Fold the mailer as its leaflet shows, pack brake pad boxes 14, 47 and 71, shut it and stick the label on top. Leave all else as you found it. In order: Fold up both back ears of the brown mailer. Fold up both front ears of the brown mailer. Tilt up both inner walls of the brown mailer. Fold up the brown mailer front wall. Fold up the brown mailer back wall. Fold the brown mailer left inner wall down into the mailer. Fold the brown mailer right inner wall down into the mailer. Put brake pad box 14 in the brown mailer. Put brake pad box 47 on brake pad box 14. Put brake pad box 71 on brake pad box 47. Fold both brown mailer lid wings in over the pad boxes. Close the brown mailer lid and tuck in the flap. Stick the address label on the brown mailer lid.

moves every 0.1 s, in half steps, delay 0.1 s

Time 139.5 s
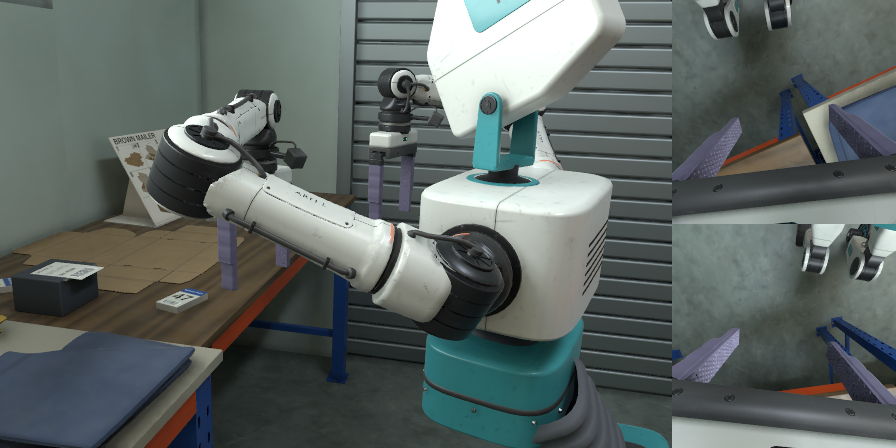C514 R529566553500600500447500415128e599512577 L468576484500600500447500415128e460520410

hold
R500496500 L500496500
R500486500e500486500 L500486500e500486500
R500470500e500470500 L500470500e500470500
R500458500e500460500 L500458500e500460500
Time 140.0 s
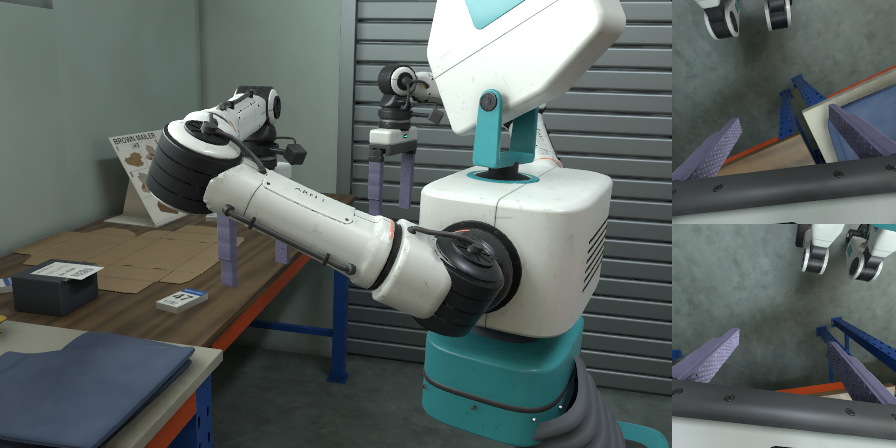C514 R529564553500600500447500415128e599511577 L468573484500600500447500415128e460519410

R500450500e498456499 L500450500e502456501
R500452500e498456499 L500452500e502456501
R500458500e500458500 L500458500e500458500
R500460500e500458500 L500460500e500458500
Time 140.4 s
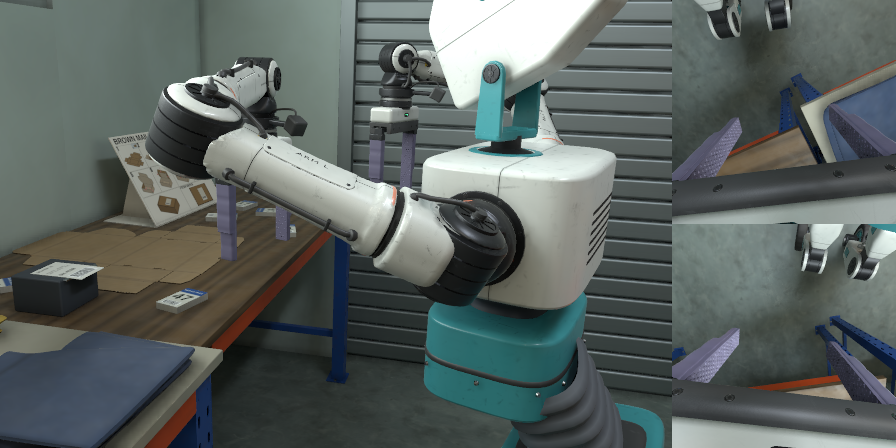C514 R529553553500600500447500415128e599501577 L468563484500600500447500415128e460509410

R500460500e500460500 L500460500e500460500
R500462500e500462500 L500462500e500462500
R500464500e500462500 L500464500e500462500
R500462500e500460500 L500462500e500460500
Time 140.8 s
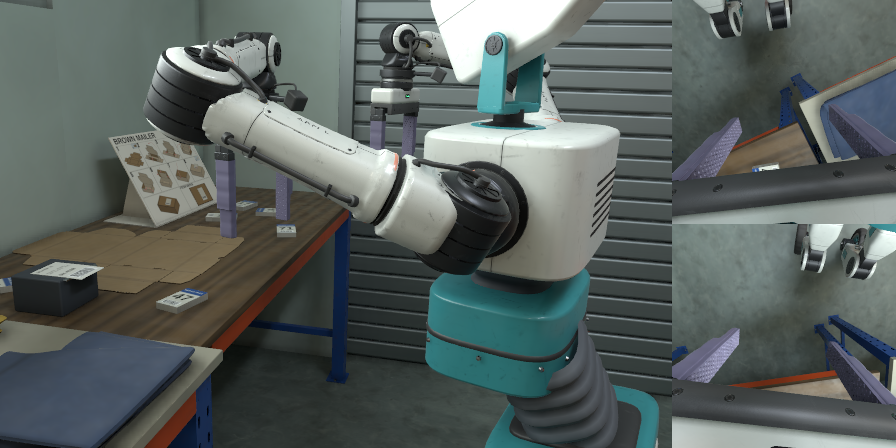C514 R529544553500600500447500415128e599492577 L468554484500600500447500415128e460500410

R500460500e500460500 L500460500e500460500
R500462500e500462500 L500462500e500462500
R500472500e502466501 L500472500e498466499
R500484500e500476503 L500484500e498476499
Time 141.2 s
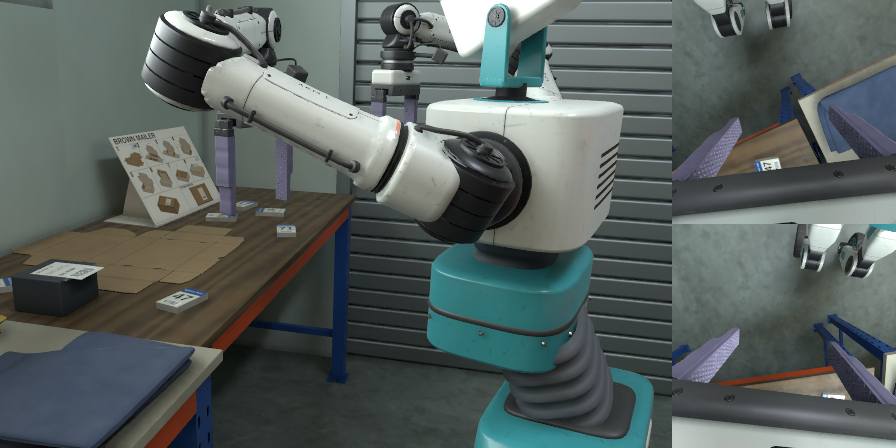C514 R529536553500600500447500415128e599484577 L468546484500600500447500415128e460491410

Re500490503
hold
R500500500
hold
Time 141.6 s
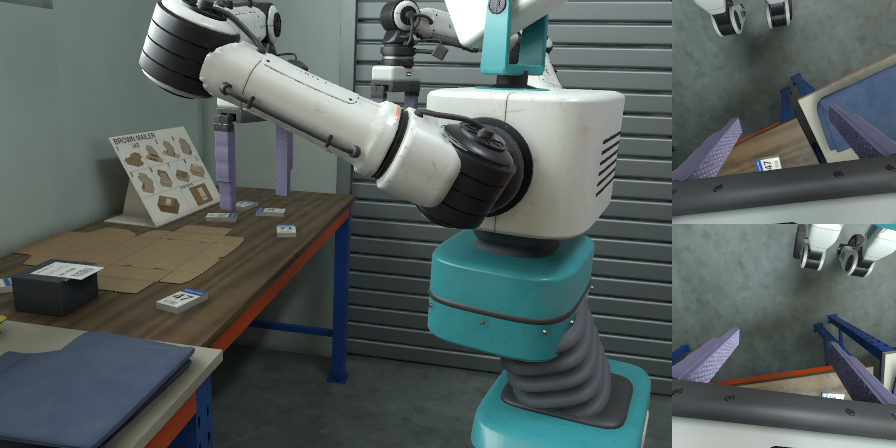C514 R529535553500600500447500415128e599480577 L468545484500600500447500415128e460488410

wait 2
L496502505502502501500
L493504512506504502500
L488506519509504504500
L483508525511508506500
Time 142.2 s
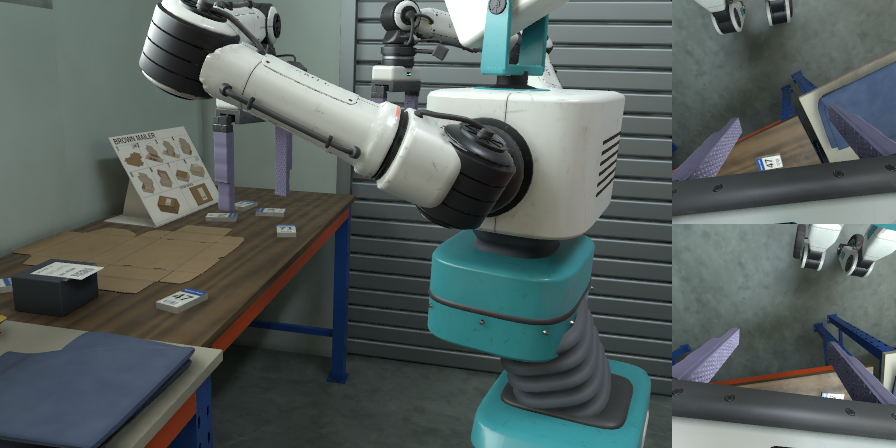C514 R529535553500600500447500415128e599480577 L467545485499600502446501416128e460489410

L479510534514510508500
L474510541519512512500e498508493
L469510547523516513500e497508490
L464506553525520517500e496512489
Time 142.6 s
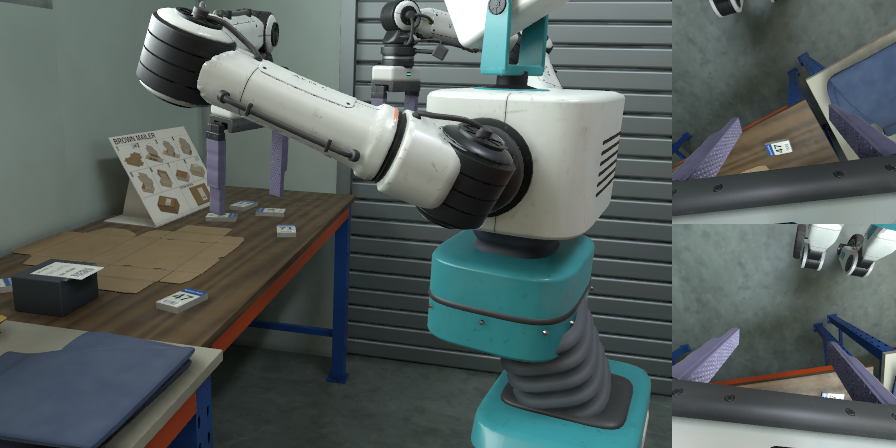C514 R529535553500600500447500415128e599481577 L463547493493599513440506420128e459491410

L462504559527522521500e494514491
L462500564530526523500e494516488
L461494568531530526500e492520487
L461486571531532531500e492522487
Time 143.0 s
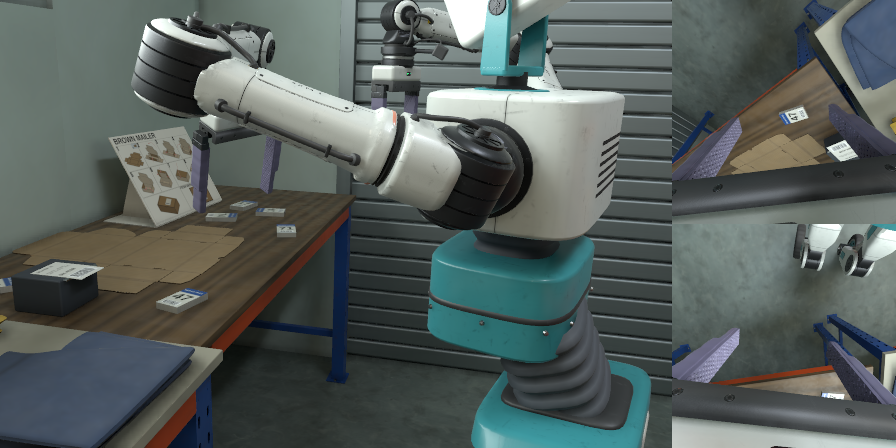C514 R529535553500600500447500415128e599481577 L454548506484592535426512434128e458494408

L467480573533536535500e494520485
L474472573535540539500e495520484
L484462571536544545500e495522481
L495454566535546549500e493526482
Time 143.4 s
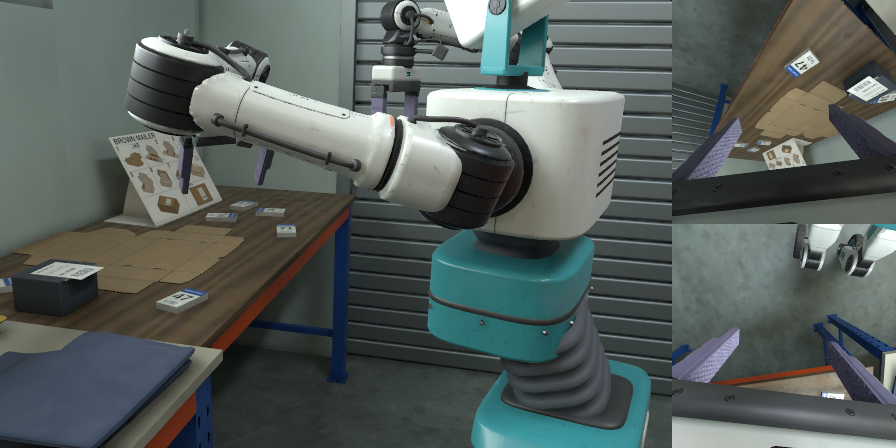C514 R529535553500600500447500415128e599481577 L447544522475575562408503460128e456498405

L510448560534550554500e495526484
L527444553536552562500e496524482
L545444544534556571500e498518483
L563444530529558580500e499512484
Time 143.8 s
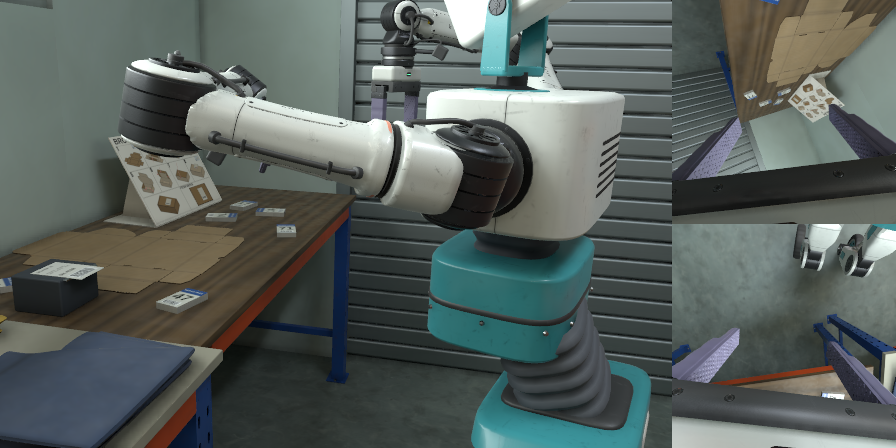C514 R529535553500600500447500415128e599481577 L449533535479545587405468493128e455503402

L575448517525556589500e501502486
L584450506525554597500e501498488
L590454493524554601500
L596462480523552605500
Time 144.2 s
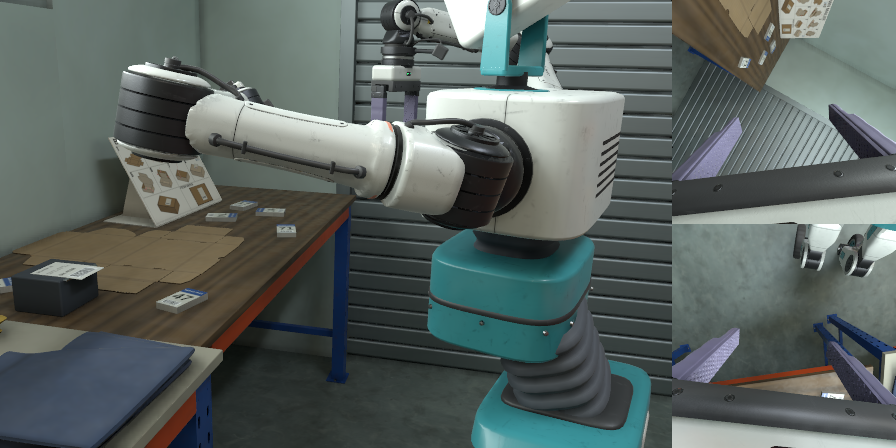C514 R529535553500600500447500415128e599480577 L465521540500518598450415515128e456504399

L597472468525552607500
L597492458525552609500
L593512450523552608500
L586534443522554607500
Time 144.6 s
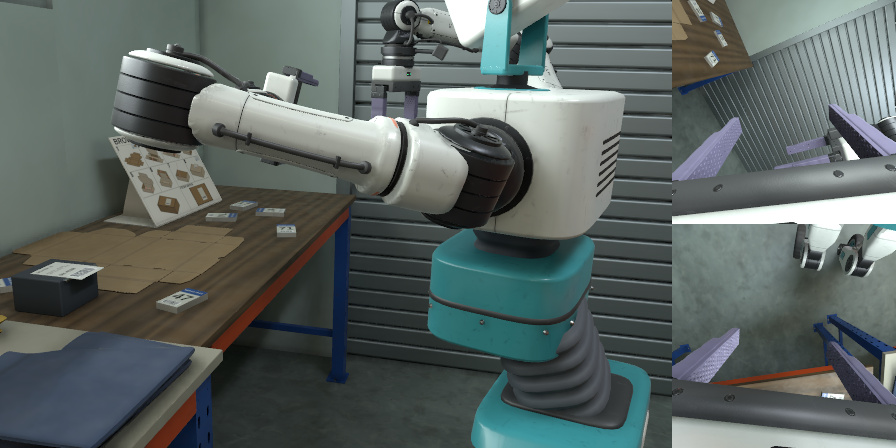C514 R529535553500600500447500415128e599480577 L487516533528512595534406501128e457500395

L571554436520556606500e506494479
L555570431517556603500e506494482
L534580428514554601500e507492480
L514588425509554597500e509488482
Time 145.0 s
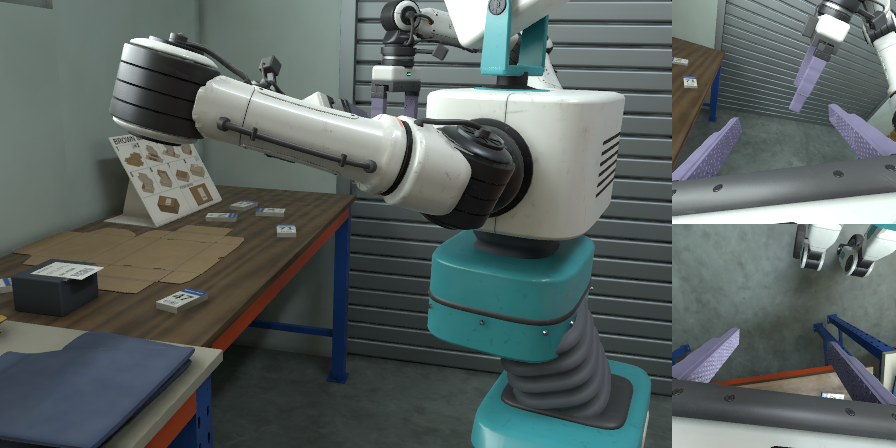C514 R529535553500600500447500415128e599481577 L503527519550531581585462463128e459498390

L493590427507554593500
L473586429504554591500
L458582430499552587500
L441572432495550582500
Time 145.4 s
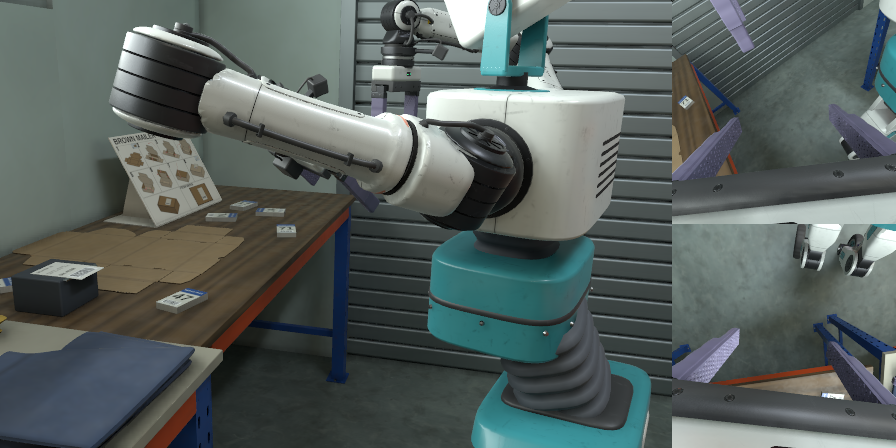C514 R529535553500600500447500415128e599481577 L502546502545562564566524429128e461496386

L427562437492546577500
L421550442490542573500e506496489
L417538447488540569500
L415526450486536562500
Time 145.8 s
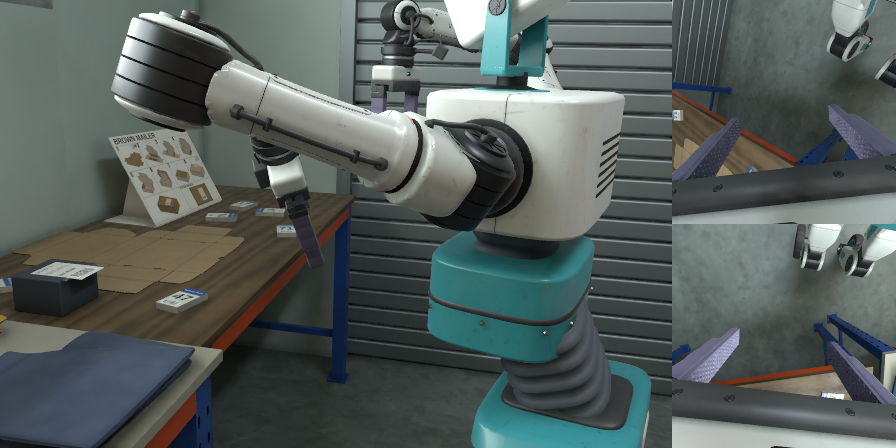C514 R529535553500600500447500415128e599481577 L487560488520585548514546412128e462494382

L414514455484532558500
L420506459484528554500
L427498464485524549500
L431492468486520542500e503500492
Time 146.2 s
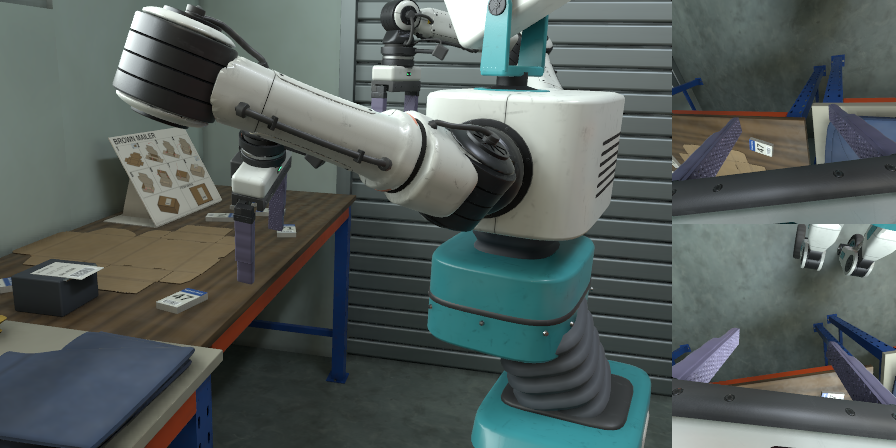C514 R529535553500600500447500415128e599481577 L468564478490593537472533410128e464493379

L439488471485516536500e501502496
L448488476486512532500
L457486480489510527500
L466486485491508521500
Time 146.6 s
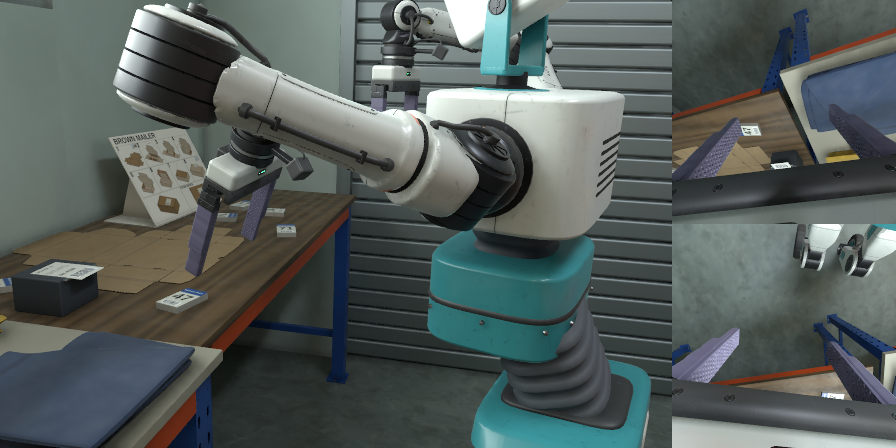C514 R529535553500600500447500415128e599481577 L454562471468590529453512413128e465493378

L474490488494506515500
L482494491494504511500
L491496496
L498498499499500502500
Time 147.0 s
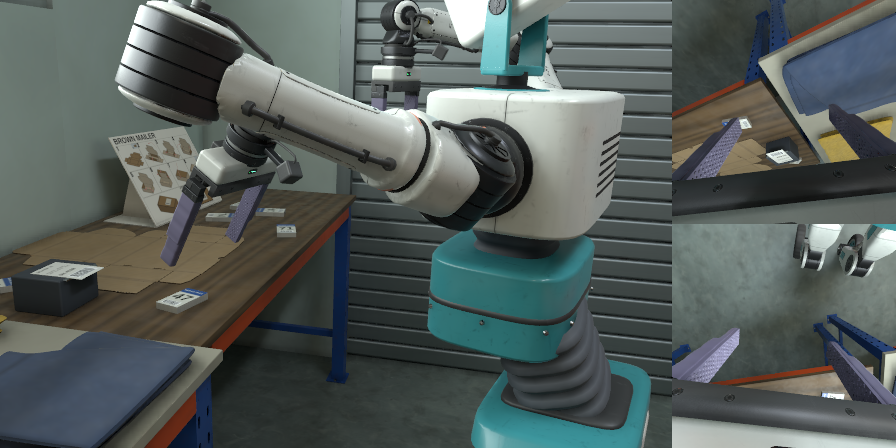C514 R529535553500600500447500415128e599481577 L448560469458587527447501415128e465492377

hold
hold
R479520504507500510460 L500500500500500500460
R456544509513500522460 L502500501500500500460
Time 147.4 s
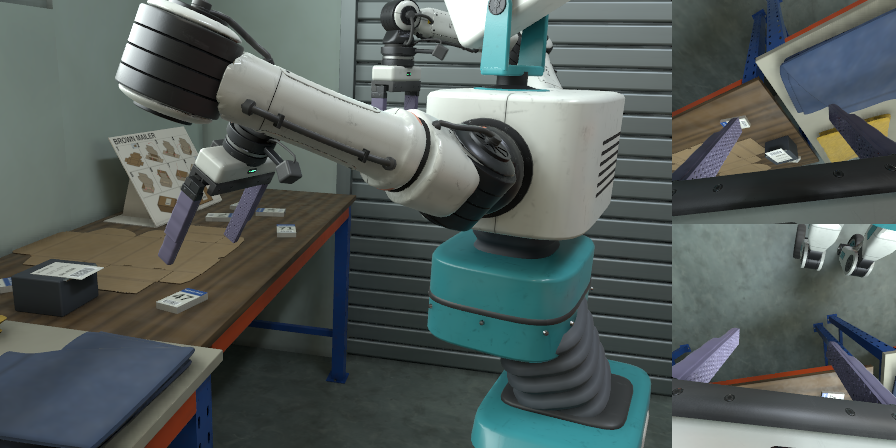C514 R528535553499600501447500415128e599481577 L448559468458587526447500415128e465492377

R440560510518500529460 L502500501500500500460
R432566514522500534500 L500500500500500500460
R428568513522500537500e492514507 L500500500500500500460
R430566512522500537500e490510507 L500500500500500500460
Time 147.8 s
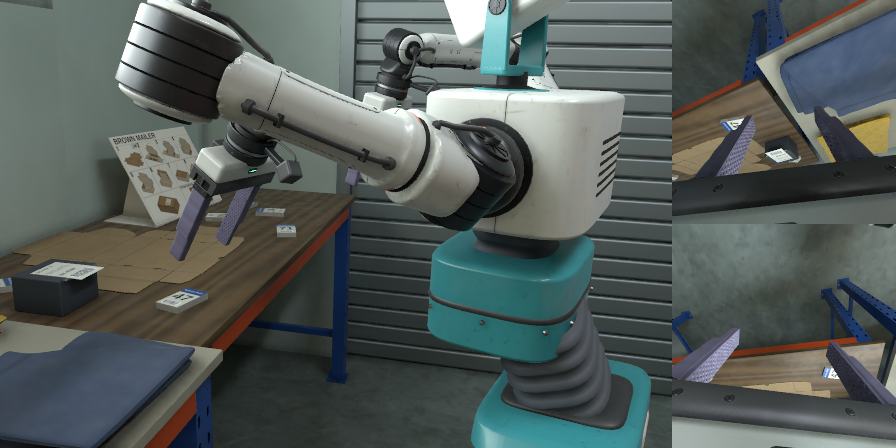C514 R515549556477596516447501415128e598484579 L448559468458587526447500415077e465492377

R443552509517500531500 L500500500502500501460
R459536504511498521460 L500500500502500501460
R479520501506498512460 L500500500500500500473
R494506501504500505460 L500500500
